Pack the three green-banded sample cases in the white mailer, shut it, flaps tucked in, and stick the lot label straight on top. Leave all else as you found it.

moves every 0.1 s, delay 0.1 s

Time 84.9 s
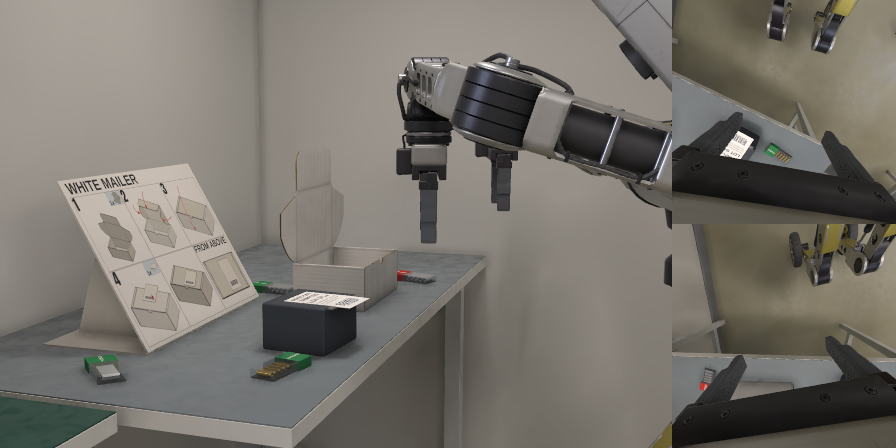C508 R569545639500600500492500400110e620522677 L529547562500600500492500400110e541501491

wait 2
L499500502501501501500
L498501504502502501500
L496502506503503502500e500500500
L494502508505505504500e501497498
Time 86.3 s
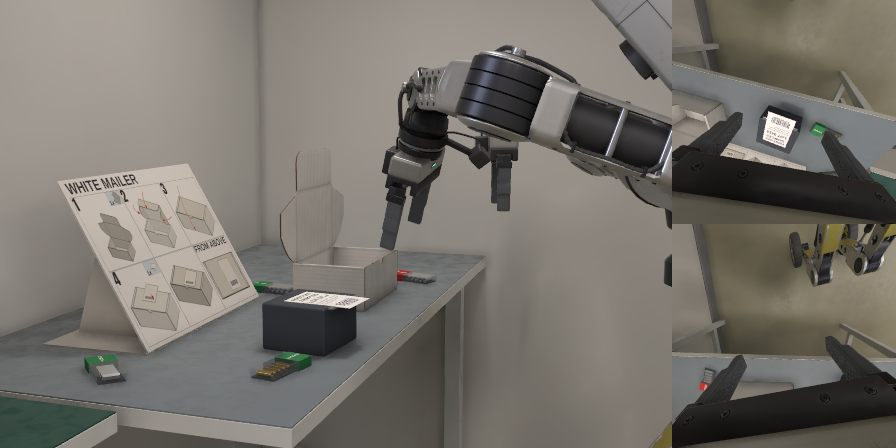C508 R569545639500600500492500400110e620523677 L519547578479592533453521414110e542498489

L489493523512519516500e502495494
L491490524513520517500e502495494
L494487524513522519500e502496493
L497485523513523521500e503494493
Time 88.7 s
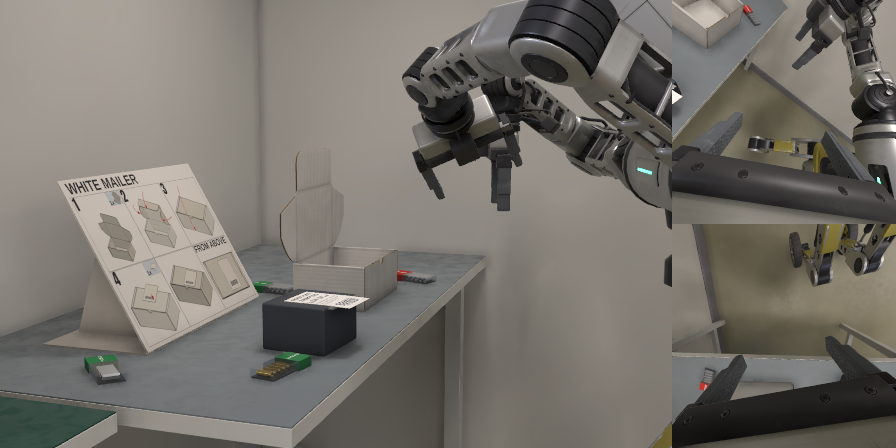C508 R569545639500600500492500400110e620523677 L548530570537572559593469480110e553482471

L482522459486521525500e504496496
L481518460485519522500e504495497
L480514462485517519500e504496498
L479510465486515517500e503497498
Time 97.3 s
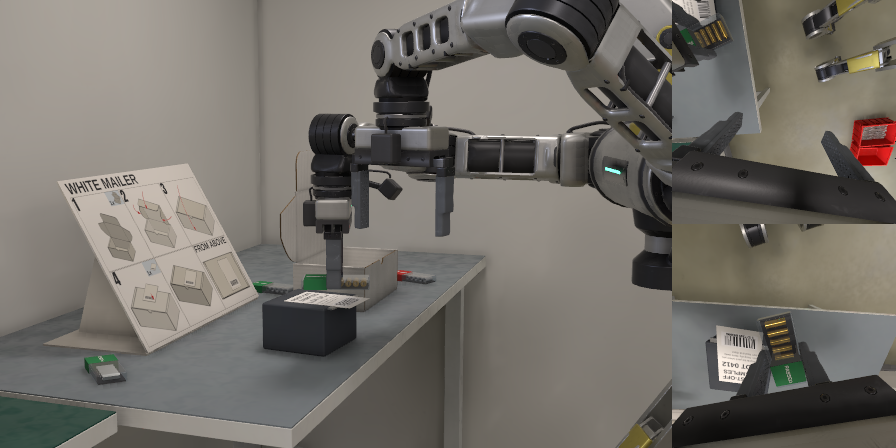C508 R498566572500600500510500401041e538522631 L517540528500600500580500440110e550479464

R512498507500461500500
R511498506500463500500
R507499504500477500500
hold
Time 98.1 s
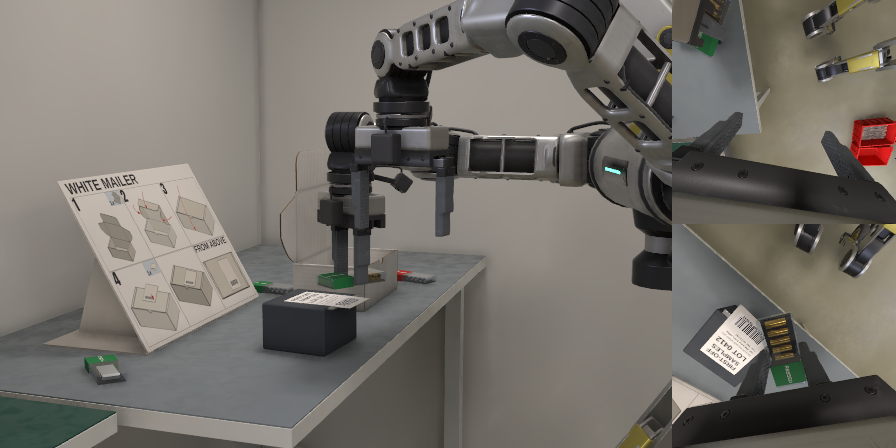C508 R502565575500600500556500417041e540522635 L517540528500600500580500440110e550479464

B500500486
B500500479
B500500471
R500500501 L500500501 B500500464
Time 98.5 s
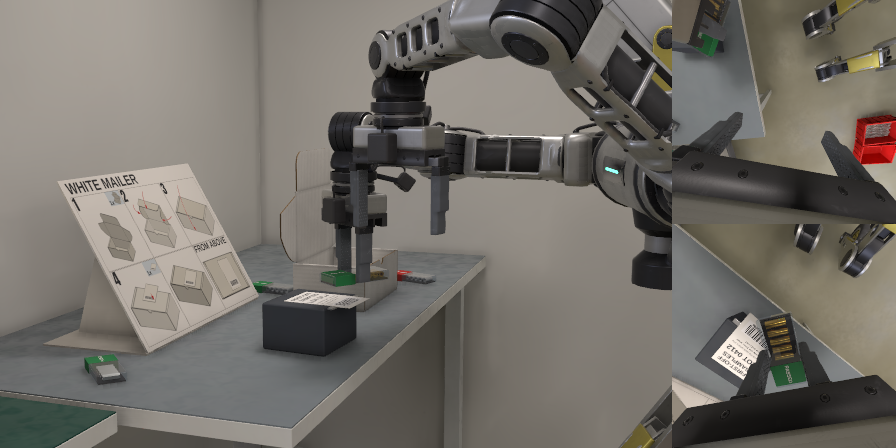C508 R504565582500600500551500414041e546522640 L516540534500600500576500435110e545479468

B500500458
B500500452
R501500500 B500500446
B500500440
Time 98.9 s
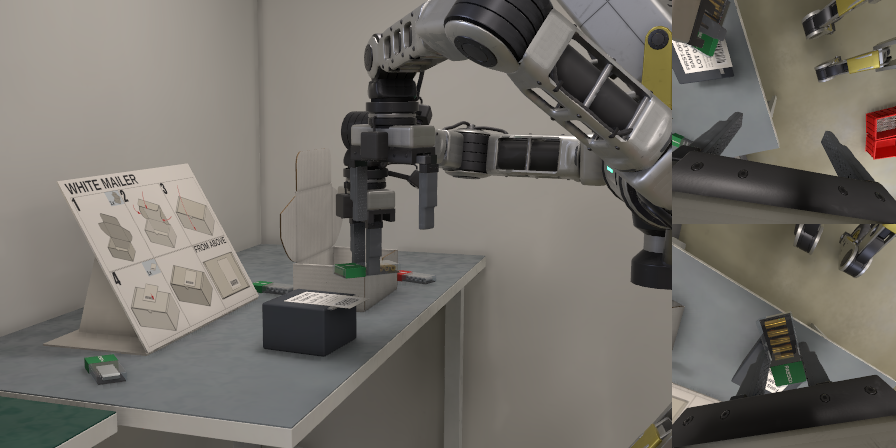C508 R510565598500600500538500408041e560522649 L516540550500600500566500425110e534479480

B500500435
B500500431
R500499501 B500500427
B500500424
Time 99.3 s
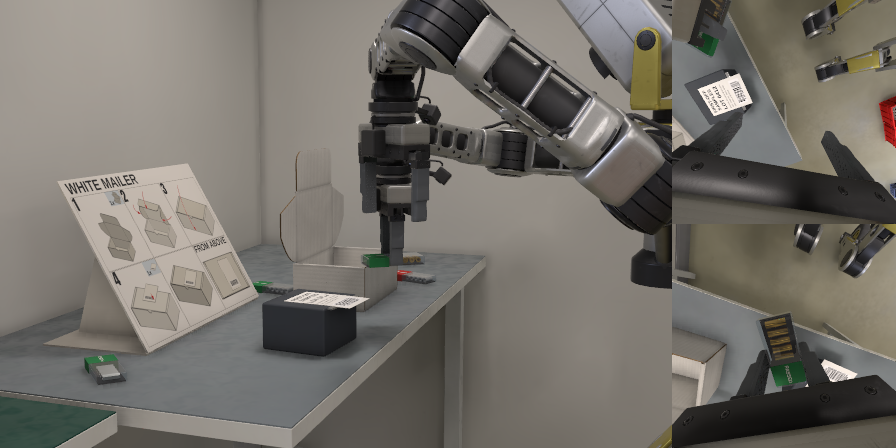C508 R524565620500600500518500402041e583522659 L518540571500600500549500413110e522479499

L500500501 B500500421
B500500419
B500500418
B500500418
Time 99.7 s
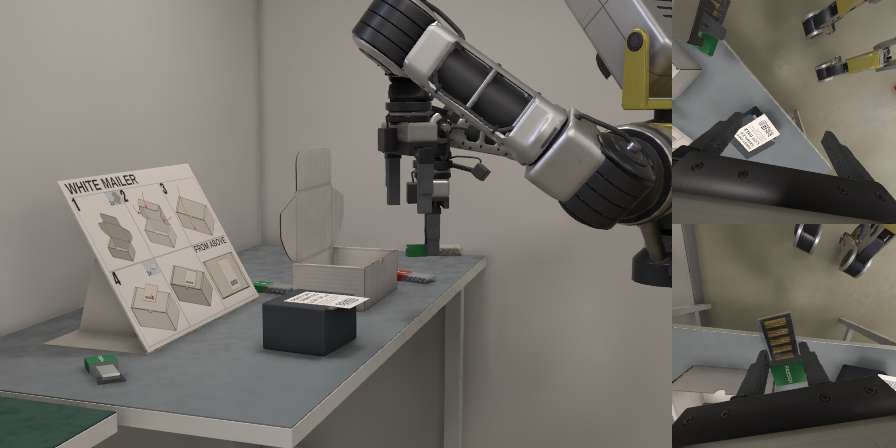C508 R544565641500600500493500400041e612522665 L527540595500600500526500403110e513479524

B500500418
B500500418
B500500419
B500500422
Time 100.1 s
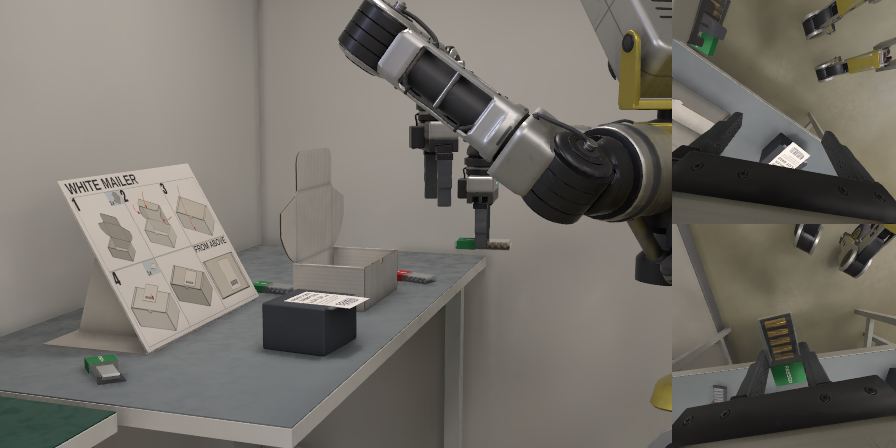C508 R570565656500600500468500405041e641522662 L542540616500600500501500400110e511479551

B500500425
B500500428
B500500431
B500500435
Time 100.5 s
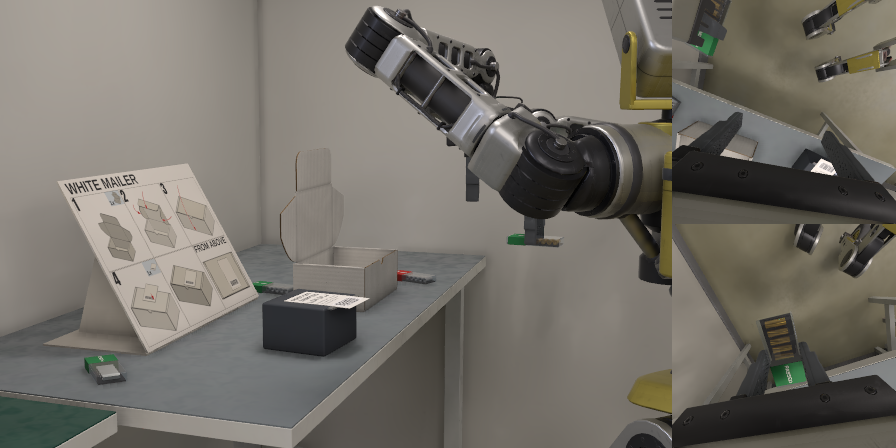C508 R595565664500600500448500415041e666522654 L559540631500600500479500402110e515479575

B500500441
B500500447
L499500499 B500500452
R499500500 B500500458
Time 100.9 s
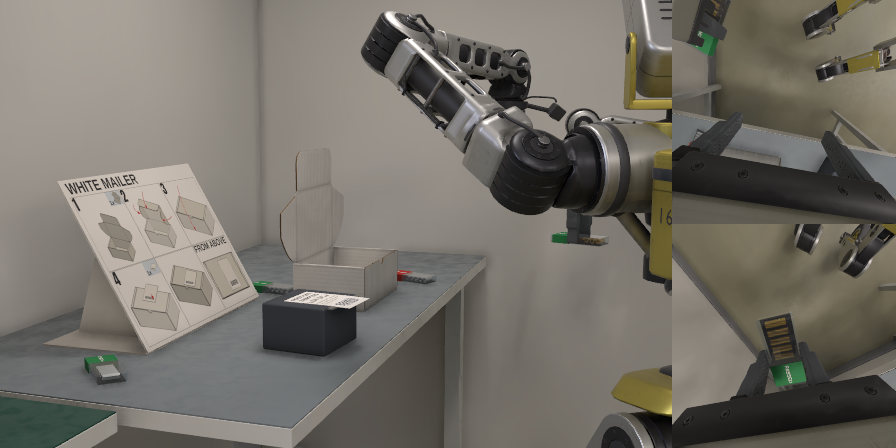C508 R615565666500600500435500424041e684522645 L574540640500600500462500407110e521479592

B500500465
B500500473
B500500480
B500500487
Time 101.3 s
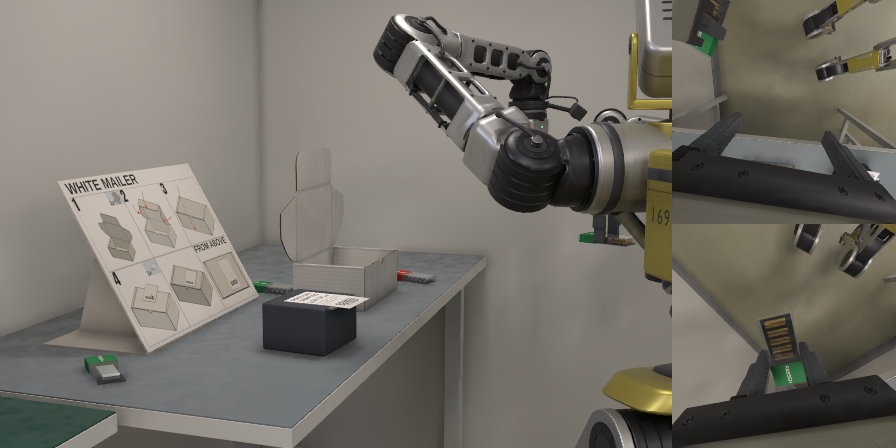C508 R626565666500600500428500431041e692522639 L583540643500600500454500411110e525479600

R499500500 L499500500 B500500494
B504500501
B512500508
B522500515
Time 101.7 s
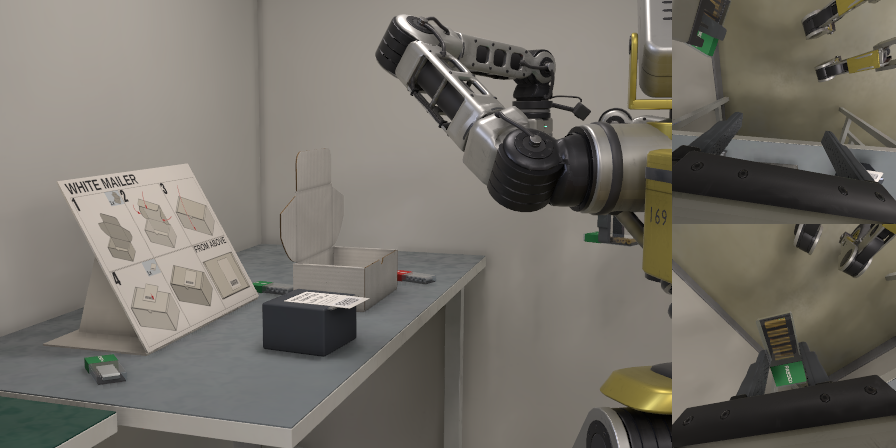C508 R625565668500600500428500431041e691522641 L582540645500600500454500411110e524479602

B532500522
R499500500 B541501527
B549502532
R499500501500499500500 B556502537
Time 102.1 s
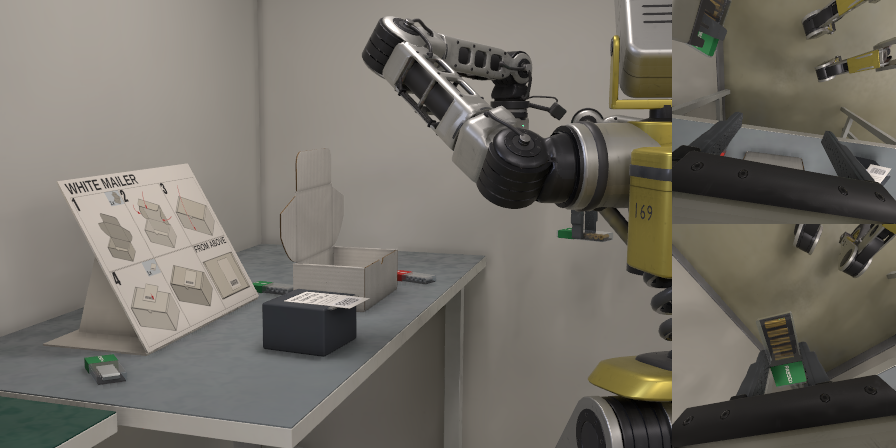C508 R613565685500600500434500425041e681522663 L572540659500600500462500408110e518479611

L499500500 B561502541
B564502543
B566503545
B567503545
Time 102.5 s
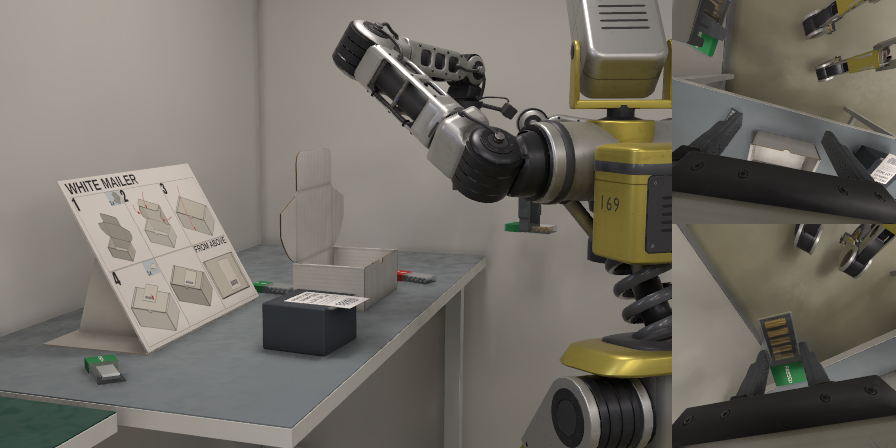C508 R589565711500600500445500417041e660522698 L552540679500600500474500403110e505479625

B566503544
B564503543
R500500499 B560502541
B554502537
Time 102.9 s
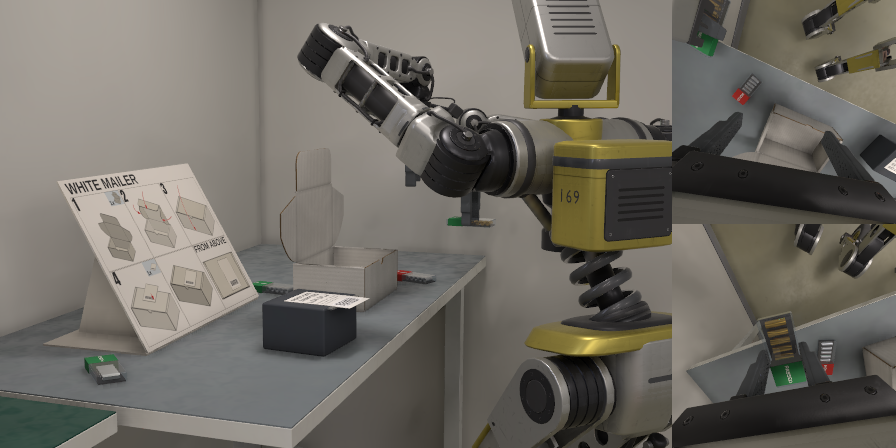C508 R562565734500600500456500410041e634522730 L530540697501600500487500401110e490479637

B547502532
B540501527
B532500521
L501500500 B522500515
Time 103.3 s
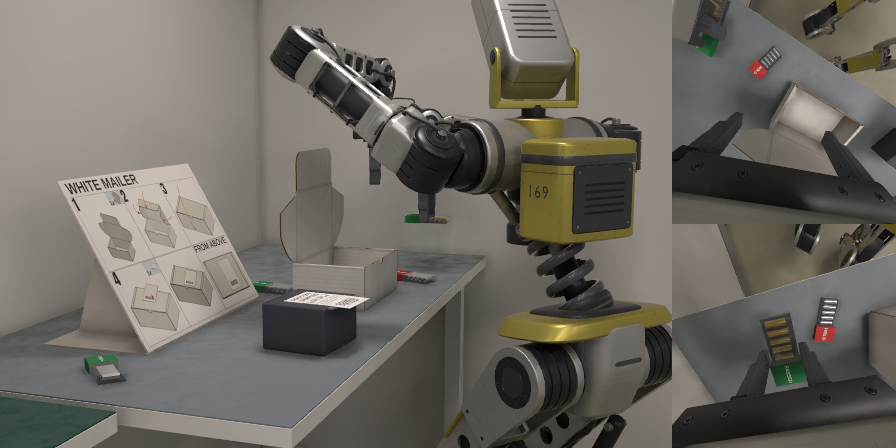C508 R544565746500600500464500407041e615522749 L514540707501600500496500400110e480479644

R501499500 B512500508
hold
hold
hold
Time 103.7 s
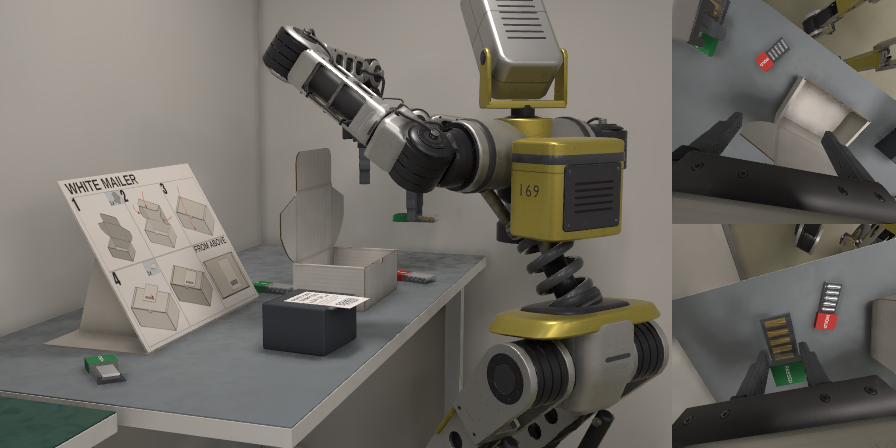C508 R541565748500600500466500406041e612522752 L512540709501600500497500400110e478479645

L500500500
R500500500
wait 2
L489497520500486500462
L478493539500471500500
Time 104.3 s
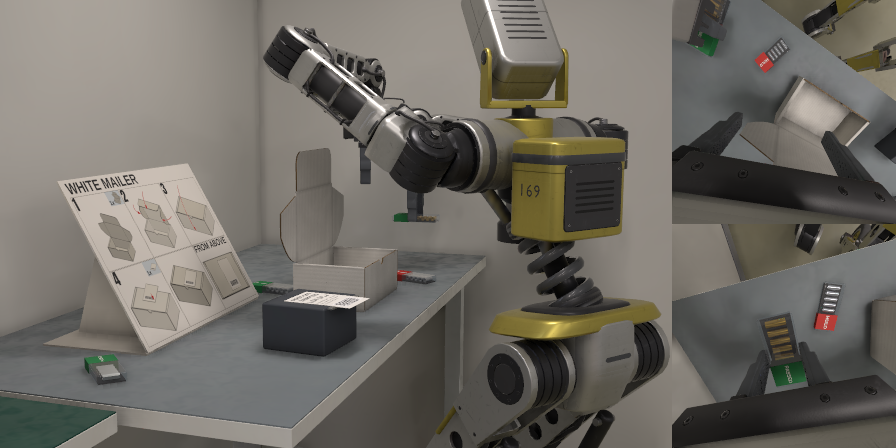C508 R541565748500600500466500406041e612522752 L511540710500600500499500400109e479479647

L474492546500465500500
L475492546500465500500
L475493545500466500500e523507534
R499500498 L474495543500466501500
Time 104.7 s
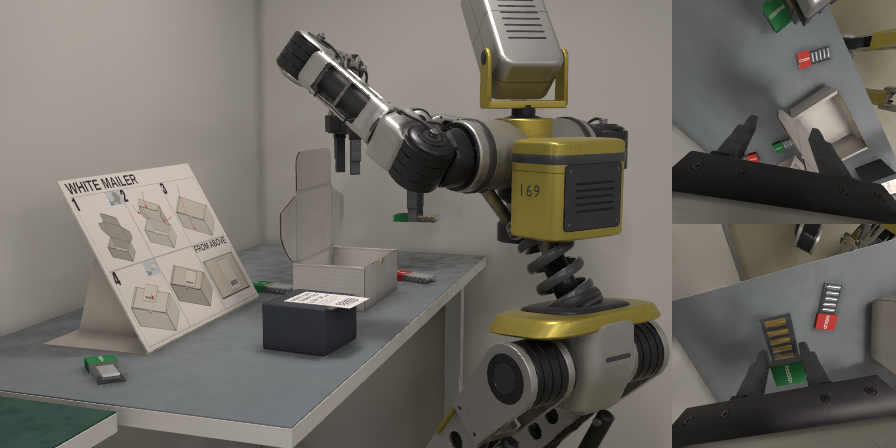C508 R541565748500600500466500406041e612522752 L500536729501600500549499413072e487481661

R489501485 L469500535500465501500
R477502469 L464508525501463500500
R472503461 L459518511501463501500
R472503460 L457525500500464501500
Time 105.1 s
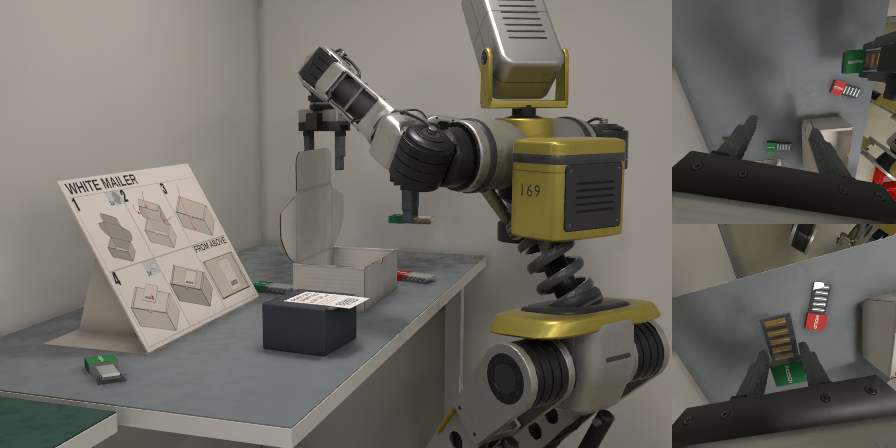C508 R534566739500600500466500406041e603522750 L486538743501600500587499450072e492490671

R472503460 L459529489500464501500
R471503461 L463531479501463501500e468509478
R471502461 L473530469501464500500e463505467
R472502460 L483529461500465500500e464502460
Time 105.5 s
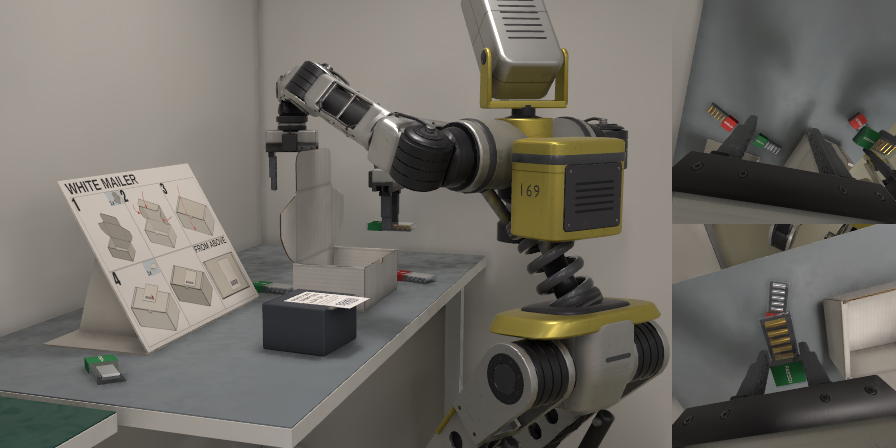C508 R522567721500600500466500406041e588523743 L469551736500600500600500504072e480494663

R472502460500499500500 L488528458500466500500e468502458
R472503461 L488528457500466500500e472506458
R472503461 L488528456500465500500e475510459
R473502462 L488528457500465500500e477516459
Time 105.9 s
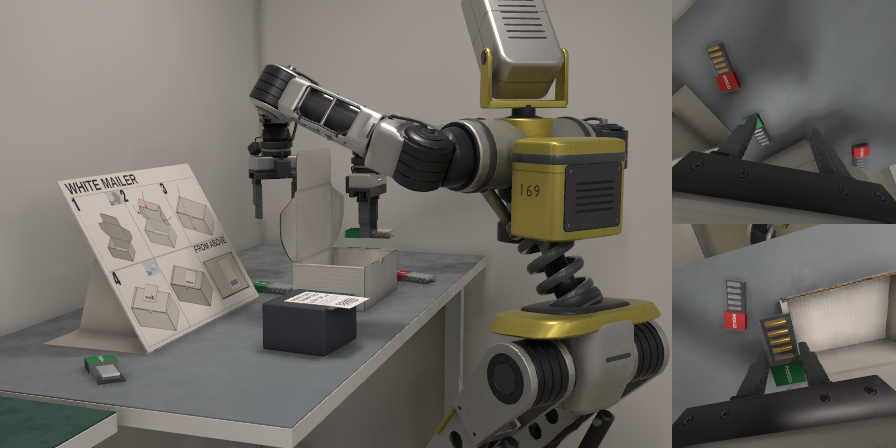C508 R510568704501600500466500406041e573522732 L463563717500600500585500553072e467496644

R483501475 L488528457500466500500e481516461
R494501492 L489527459499468500500e484519461
L494517474499479500500
L497506491
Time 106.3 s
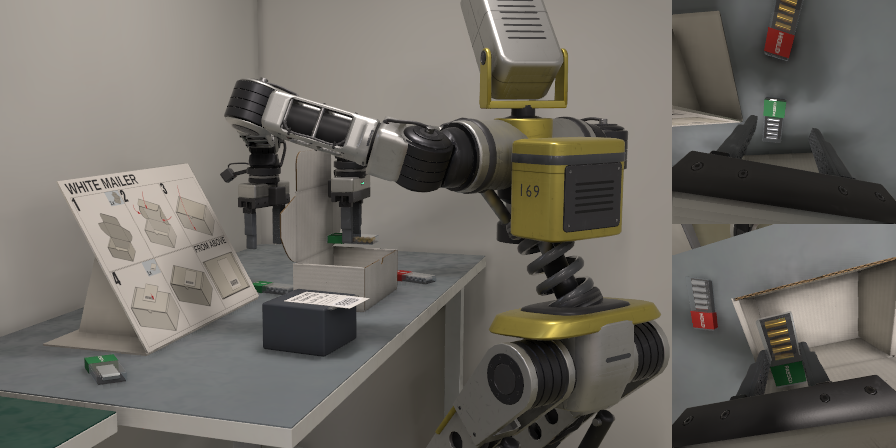C508 R504569695500600500466500406041e568522727 L459575699500600500550500586072e460504628

L499500499500499500500
hold
R500502500 L500502500
R500518500 L500514500
